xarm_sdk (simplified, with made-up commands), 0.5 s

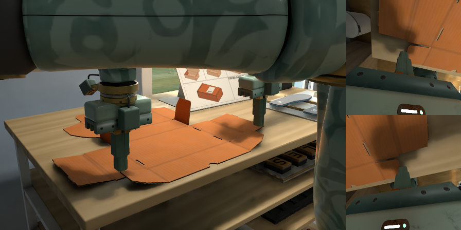R 392 -112 51, -2 -4 -100, -9 -100 4, 0. L 424 286 50, -2 3 -100, -7 -100 -3, 0. Base. Camera -51 585 322, 71 -64 -31, -67 -74 0
right.set_servo_cartesian([392.1, -111.6, 50.7, 177.8, 1.0, -5.3])
right.set_gripper_position(0)
left.set_servo_cartesian([424.0, 285.7, 49.6, -178.1, 1.1, -4.2])
left.set_gripper_position(0)
base.move(0.0, 0.0, 0.0)

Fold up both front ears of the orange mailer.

right.set_servo_cartesian([391.4, -109.8, 21.4, 197.3, 0.8, -5.0])
left.set_servo_cartesian([423.5, 283.2, 21.8, -197.6, 0.0, -4.4])
base.move(0.0, -0.1, 0.0)
